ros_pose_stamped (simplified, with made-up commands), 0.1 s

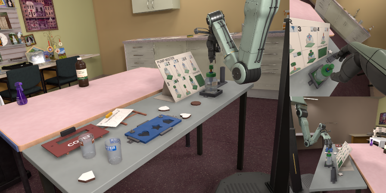R 178 -433 231, 0 -4 -100, -26 -97 4, 58, tips 20 18 149, 31 95 150, 9 95 150, -13 49 80. Base. Camera 480 940 458, 9 -95 -31, -99 -6 -9
pose: {position: {x: 0.1785, y: -0.4331, z: 0.2306}, orientation: {x: 0.991, y: -0.131, z: 0.002, w: 0.019}}
gripper: {position: 0.0580}
thumb: {thumb_x: 0.0195, thumb_y: 0.0177, thumb_z: 0.1486}
index: {index_x: 0.0308, index_y: 0.0947, index_z: 0.1502}
middle: {middle_x: 0.0086, middle_y: 0.0950, middle_z: 0.1500}
ring: {ring_x: -0.0133, ring_y: 0.0486, ring_z: 0.0795}
base: {forward: 0.0000, left: 0.0000, turn_left: 0.000}

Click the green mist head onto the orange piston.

pose: {position: {x: 0.1762, y: -0.4243, z: 0.2630}, orientation: {x: 0.991, y: -0.131, z: 0.004, w: 0.032}}
gripper: {position: 0.0590}
thumb: {thumb_x: 0.0196, thumb_y: 0.0169, thumb_z: 0.1485}
index: {index_x: 0.0308, index_y: 0.0953, index_z: 0.1502}
middle: {middle_x: 0.0086, middle_y: 0.0956, middle_z: 0.1500}
ring: {ring_x: -0.0132, ring_y: 0.0485, ring_z: 0.0794}
